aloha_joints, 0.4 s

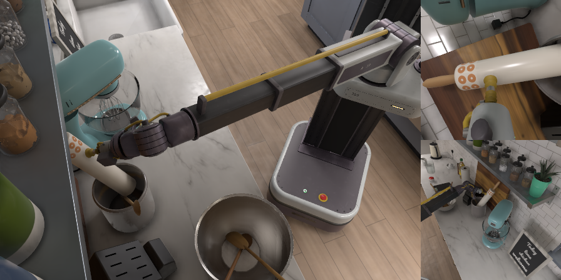R joints 32 99 203 226 -46 -53 142, 864 -643 287, 28 -85 -46, -15 43 -89, 0. Torso joints 650. Camera 1151 -174 1012, -51 -24 -83, -41 91 0
[0.562, 1.727, 0.203, 0.226, -0.796, -0.919, 2.475, 0.00, 0.650]

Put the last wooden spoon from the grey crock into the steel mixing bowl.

[0.565, 1.716, 0.200, 0.223, -0.790, -0.902, 2.479, 0.00, 0.650]
